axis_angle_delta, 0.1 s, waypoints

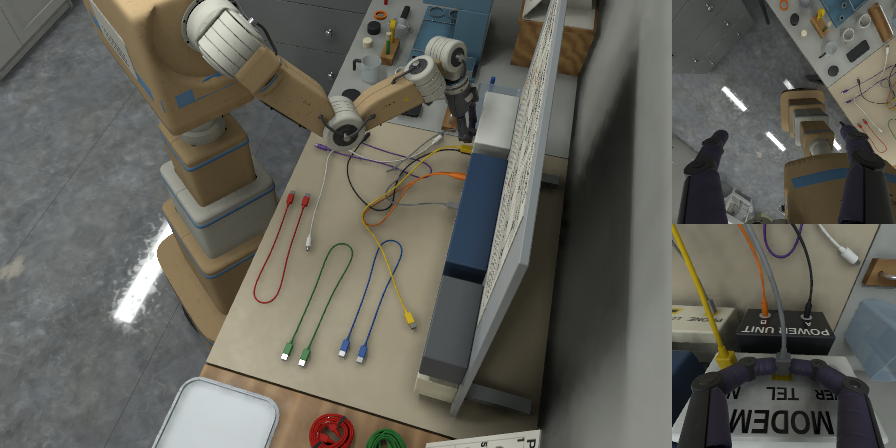R 496 -483 160, 24 -30 -92, 79 61 1, 9, tips 0 -14 129, 0 12 130. L 359 198 556, 0 0 -100, 0 -100 0, 126, tips 0 75 146, 0 -74 147. Base. Camera -298 -1099 1177, 31 48 -82, 82 -57 -3

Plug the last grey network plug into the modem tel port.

right position: 0.0 -0.1 -0.1; rotation: 0.69 -0.71 -0.12 0.5; gripper: 0.0; thumb: 0.0 0.2 -0.1; index: 0.0 -0.3 -0.2
left position: 0.0 0.0 0.0; rotation: -0.27 -0.96 0.00 0.1
base: 0.0 0.0 0.0
